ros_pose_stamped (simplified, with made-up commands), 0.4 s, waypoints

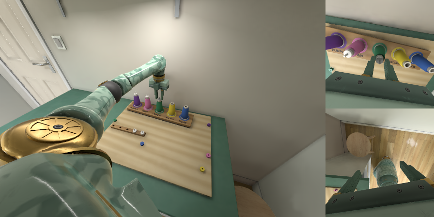R 388 -326 220, -1 0 -100, -65 -76 1, 110. L 527 529 143, 0 0 -100, 44 -90 0, 26. Base. Head 48 39. Camera 139 64 546, 52 58 -63, 74 -67 0
right_pose: {position: {x: 0.3879, y: -0.3262, z: 0.2197}, orientation: {x: 0.939, y: -0.345, z: -0.002, w: 0.002}}
right_gripper: {position: 0.1100}
left_pose: {position: {x: 0.5273, y: 0.5287, z: 0.1433}, orientation: {x: -0.975, y: -0.224, z: 0.001, w: 0.001}}
left_gripper: {position: 0.0261}
base: {forward: 0.0000, left: 0.0000, turn_left: 0.000}
head: {pan: 0.839, tilt: 0.683}

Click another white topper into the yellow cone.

right_pose: {position: {x: 0.3881, y: -0.3262, z: 0.2197}, orientation: {x: 0.939, y: -0.345, z: -0.002, w: 0.002}}
left_pose: {position: {x: 0.5266, y: 0.5288, z: 0.1533}, orientation: {x: -0.974, y: -0.224, z: 0.001, w: 0.001}}
left_gripper: {position: 0.0259}
base: {forward: 0.0001, left: 0.0000, turn_left: 0.000}
head: {pan: 0.837, tilt: 0.684}
